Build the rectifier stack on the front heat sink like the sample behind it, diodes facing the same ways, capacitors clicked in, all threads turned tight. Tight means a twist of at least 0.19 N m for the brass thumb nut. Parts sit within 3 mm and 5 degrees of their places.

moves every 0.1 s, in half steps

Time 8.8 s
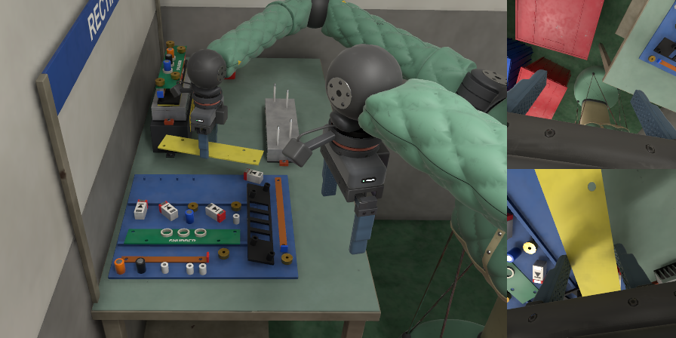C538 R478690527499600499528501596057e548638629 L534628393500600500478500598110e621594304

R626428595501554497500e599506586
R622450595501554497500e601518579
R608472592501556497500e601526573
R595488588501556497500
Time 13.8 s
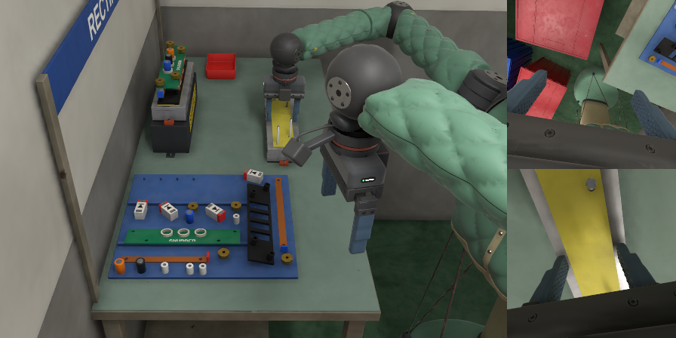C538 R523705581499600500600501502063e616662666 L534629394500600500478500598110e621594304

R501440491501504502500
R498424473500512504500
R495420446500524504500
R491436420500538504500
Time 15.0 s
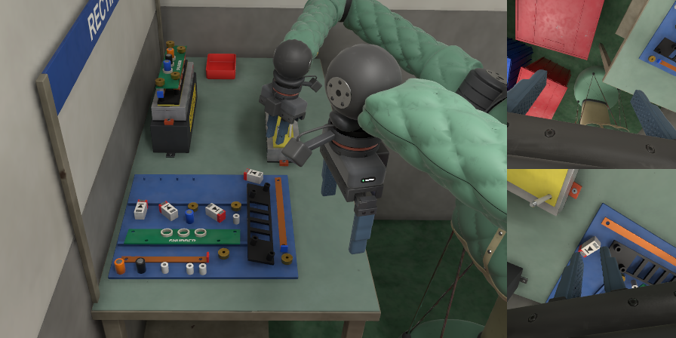C538 R515687525485599500564510424023e565639643 L534629393500600500478500598110e621594304

R486506373488556509500e391454405
R486522373488556509500e391468398
R486546375488554509500e393484393
R486560385486550509500e404498395
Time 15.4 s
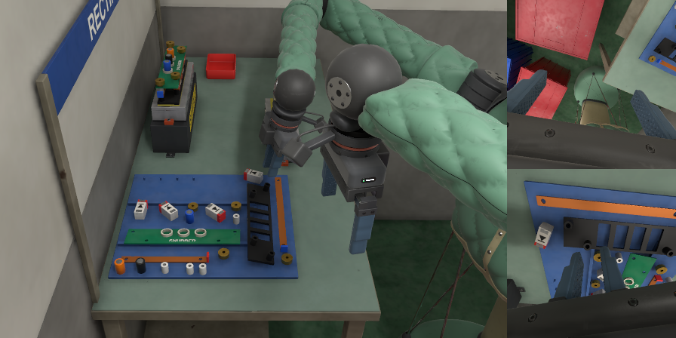C538 R511692498479598500529506404023e543631622 L534628393500600500478500598110e621594304

R489562408488544509500e423512410
R495552436491534505500e443516430
R498530467493518505500
R499512485497508503500
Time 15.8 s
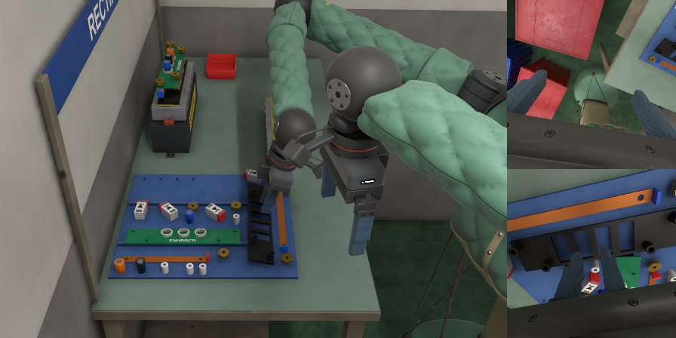C538 R510703484475597500505501400023e531633608 L534629393500600500478500598110e621594304

hold
hold
hold
hold
hold
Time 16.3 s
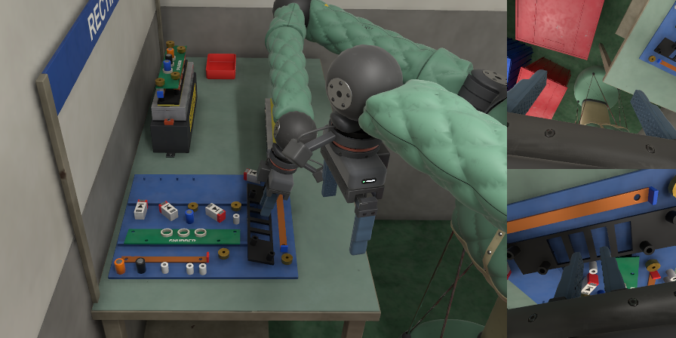C538 R509704483474597500503501400023e530633607 L534629393500600500478500598110e621594304

hold
R501498504
hold
hold
hold
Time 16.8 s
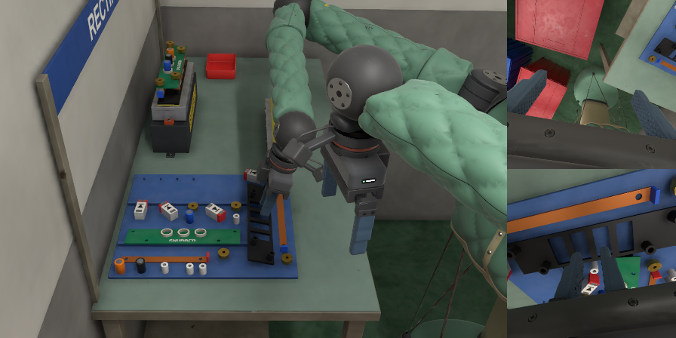C538 R509704483474597500503501400023e531633608 L534629393500600500478500598110e621594304

R500500500498500501500
R500506500
R498518501
R494530500499502498500
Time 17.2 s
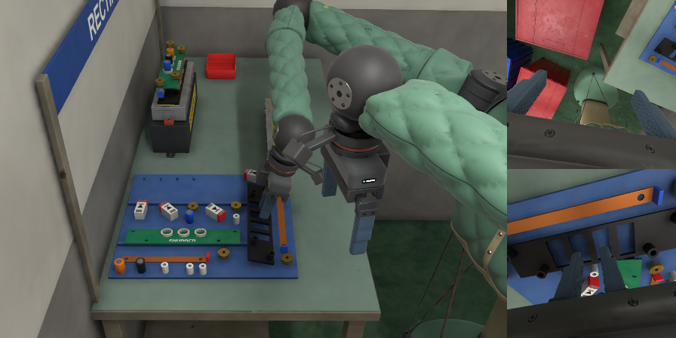C538 R509706483474596499503500400023e531635608 L534629393500600500478500598110e621594304

R492534501
R492534501
R496524501
R498510501
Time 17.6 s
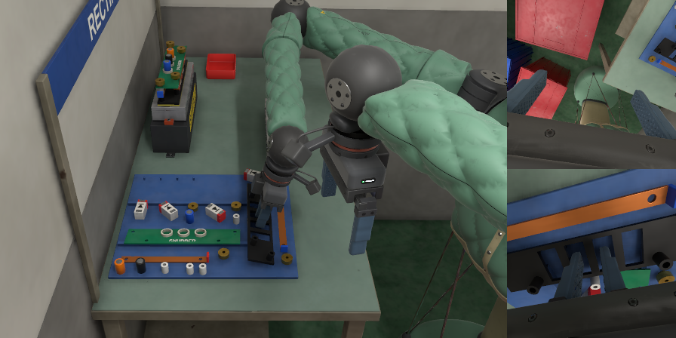C538 R507713483475597499502500400023e529639607 L534629393500600500478500598110e621594304

R500502500
hold
hold
R503496501500500500477
hold
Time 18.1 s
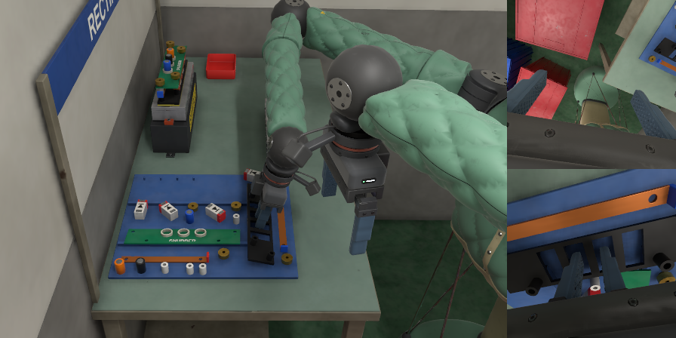C538 R507714483475597499502500400023e529639607 L534629393500600500478500598110e621594304

hold
hold
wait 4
R502490499
R503478501500498500500e500488494
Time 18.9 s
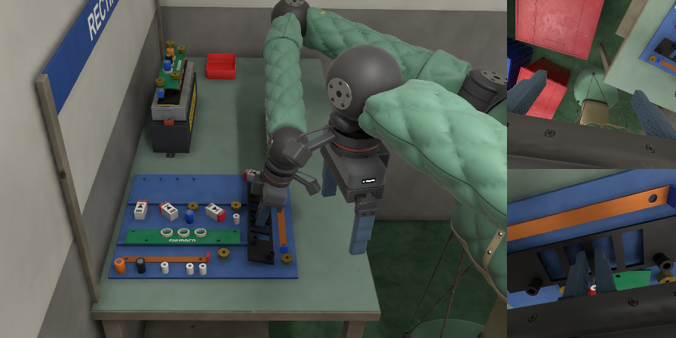C538 R507713483475597499502500400010e529639607 L534629393500600500478500598110e621594304

R501454504501496502500
R504430509503490501500
R507414525506474498500
R510412543511458496500e535472540
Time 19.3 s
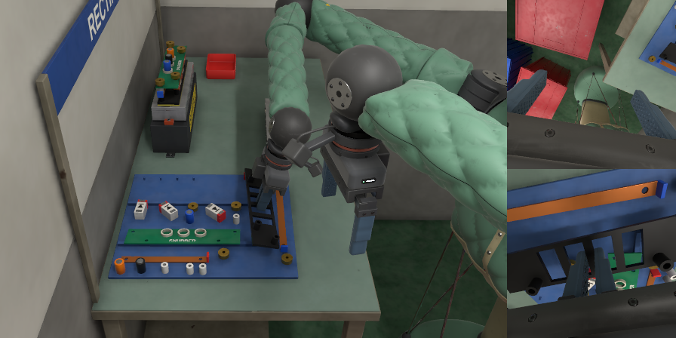C538 R507701485475597499512502401010e533633611 L534629393500600500478500598110e621594304

R512416566516440496500e549478556
R514424580518428495500e560486567
R514450587517424494500e562506568
R515470589517422494500e562518568
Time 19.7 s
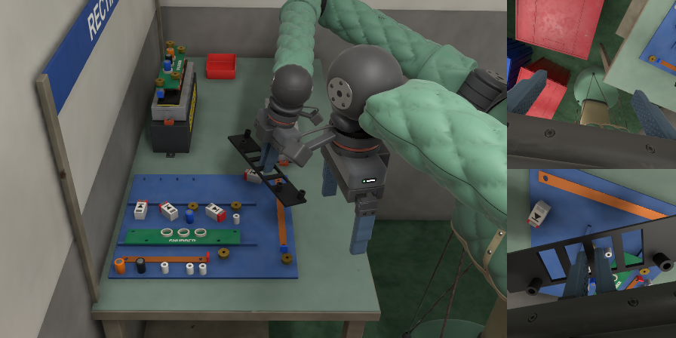C538 R510686501479598499558511419010e546630625 L534629393500600500478500598110e621594304

R516490588517422494500e561528565
R516496588518420495500e563532564
R516500588515420494500e566534561
R517498590515420494500e569532557
